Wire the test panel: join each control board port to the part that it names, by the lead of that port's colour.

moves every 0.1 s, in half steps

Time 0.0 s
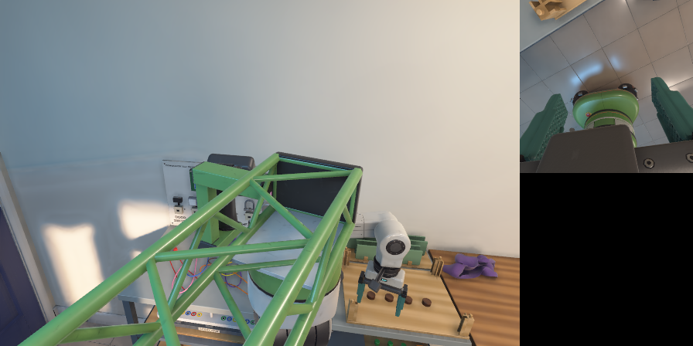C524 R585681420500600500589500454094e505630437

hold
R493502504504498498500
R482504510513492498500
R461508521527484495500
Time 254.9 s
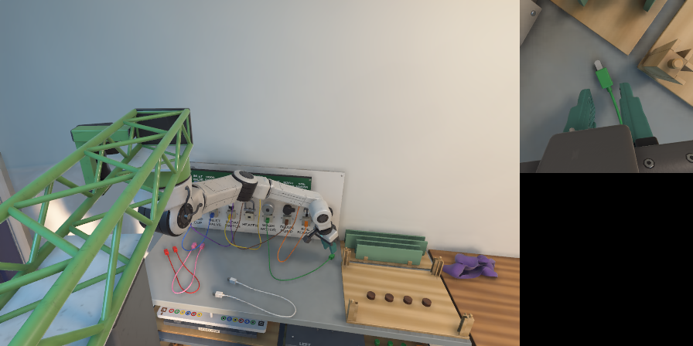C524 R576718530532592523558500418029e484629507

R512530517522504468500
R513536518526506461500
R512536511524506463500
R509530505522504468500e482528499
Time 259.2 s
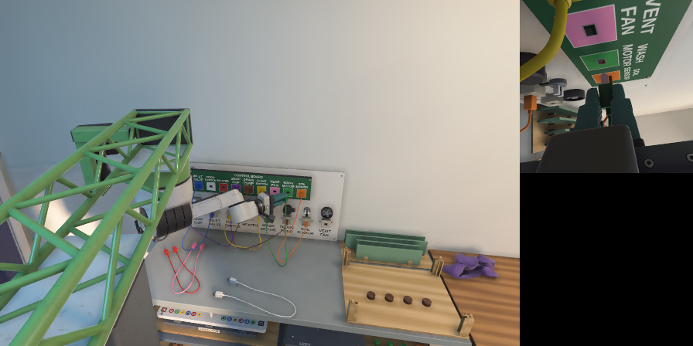C524 R528667557581500558499400500015e402662493

R505502521e512494511
Re503498506
hold
hold
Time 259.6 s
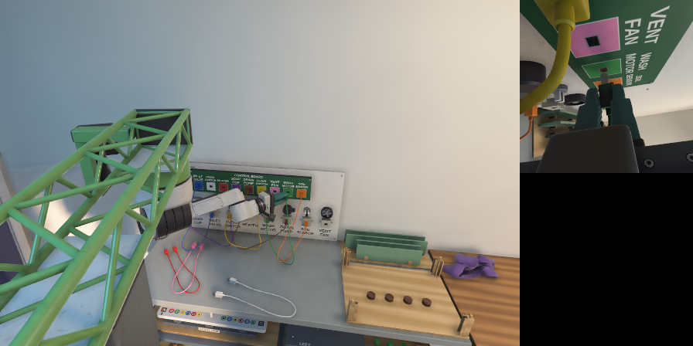C524 R529667560581500558500400500015e403661494

hold
hold
hold
hold
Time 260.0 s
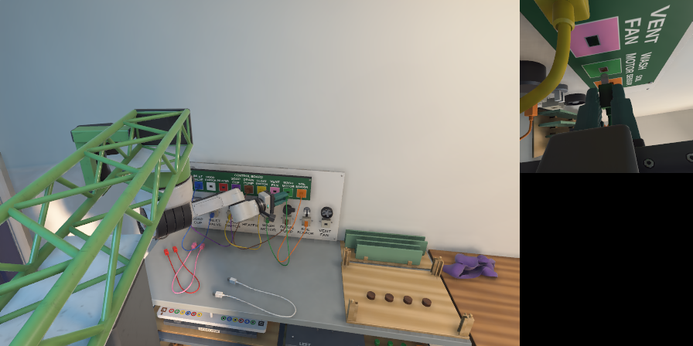C524 R529668560581500558500400500015e403661494

hold
hold
hold
hold
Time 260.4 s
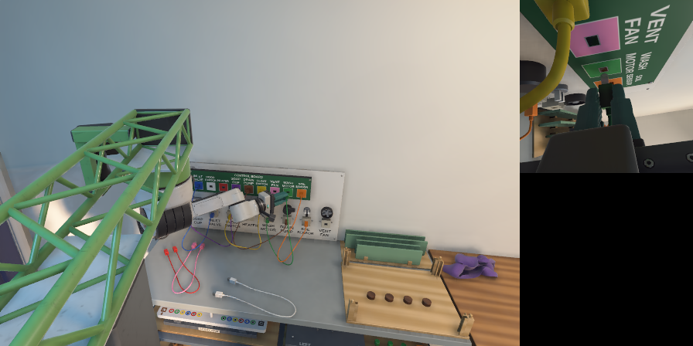C524 R529668560581500558500400500015e403661494

hold
R501498501500498500500
R502498504500496500500
R502498507500496500500
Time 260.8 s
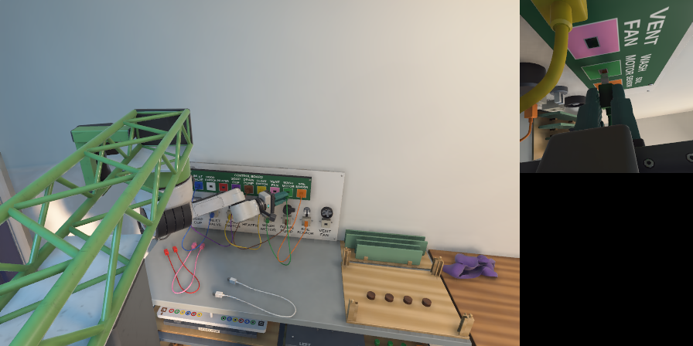C524 R529667560580500560500400500015e403662494

R503500508
R503500511
R503498511
R500498511
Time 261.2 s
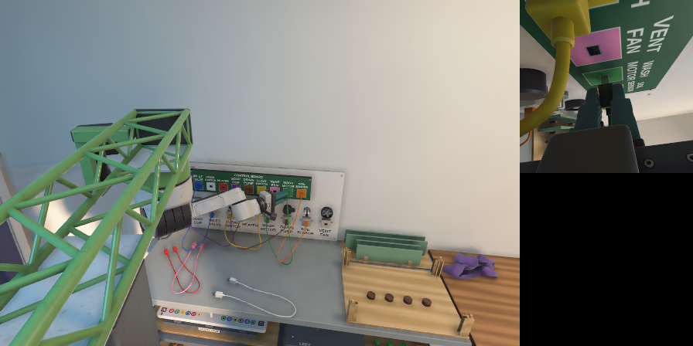C524 R529668562580500560500400500015e405661495

R502498513
R502498516
R502498518
R501498520
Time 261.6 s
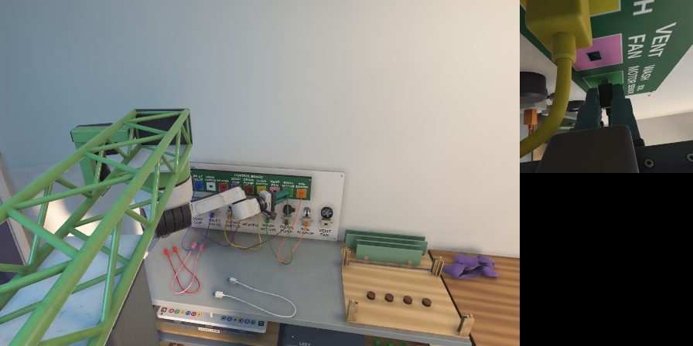C524 R530667563581500559500400500015e405660496

R502498524
R502498527
R504498531
R504498534
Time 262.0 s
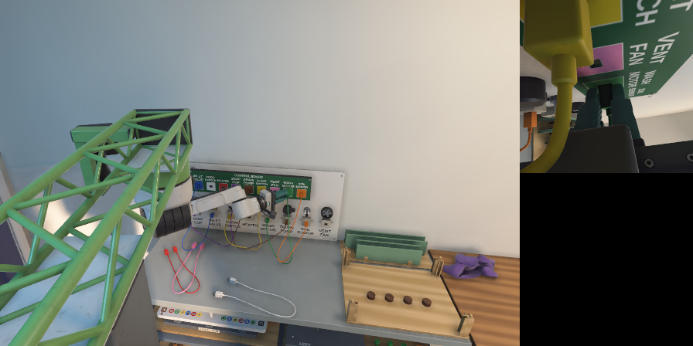C524 R530667565582500558500400500015e405659497

R504498531
R499500501500496500500
hold
hold
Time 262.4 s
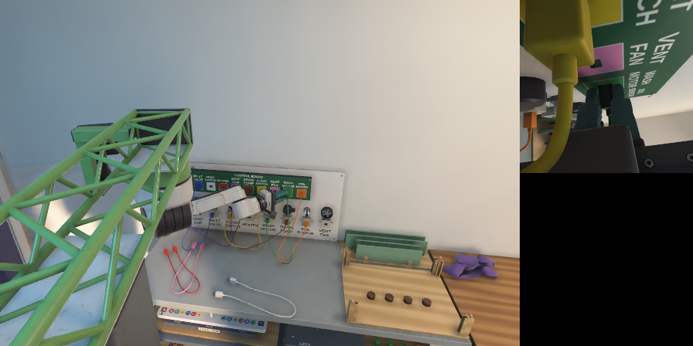C524 R530667565581500558500400500014e405660497

hold
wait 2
R499498501500496500500
R497498500
hold
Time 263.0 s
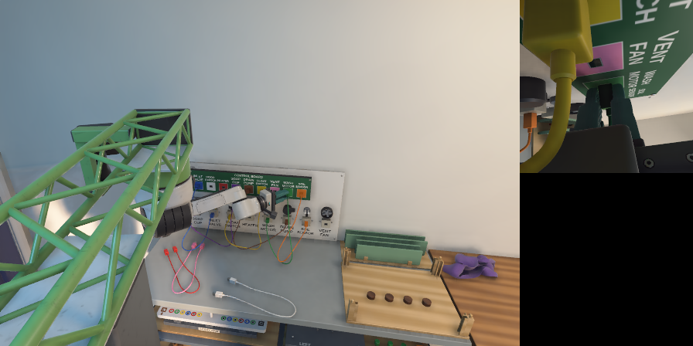C524 R530667565581500559500400500014e406660496

hold
R497498500500498500515
hold
hold
R497500497
